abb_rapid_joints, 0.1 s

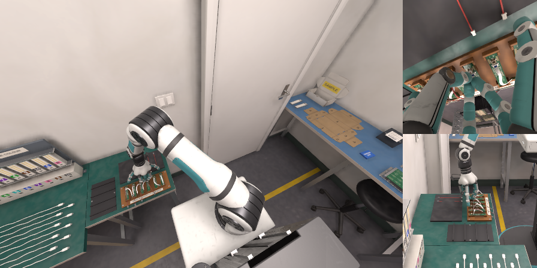R joints -34 55 93 18 38 -170, 476 342 853, -18 11 -98, -97 -16 16, 2, tips 0 -8 144, 94 -31 142, 7 7 145, -7 7 145, -95 -31 142. Torso joints 790. Base. Camera 13 159 1731, 58 -26 -77, -40 -92 0
MoveAbsJ [-34.2,55.5,93.2,18.3,37.8,-169.6], vmax, fine, tool0;
g_MoveTo 2.2;
Set_thumb [0.0,-8.0,144.1];
Set_index [94.3,-30.7,142.2];
Set_middle [6.9,6.8,144.9];
Set_ring [-6.5,7.0,144.7];
Set_little [-94.9,-30.7,142.3];
Set_torso [790.0];
Set_base [0.0,0.0,0.0];

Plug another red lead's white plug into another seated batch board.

MoveAbsJ [-34.2,55.6,92.8,17.7,37.7,-168.5], vmax, fine, tool0;
g_MoveTo 15.3;
Set_thumb [0.0,-14.0,147.1];
Set_index [108.3,-35.7,132.2];
Set_middle [7.9,11.8,146.9];
Set_ring [-8.5,11.0,146.8];
Set_little [-109.9,-35.6,131.3];
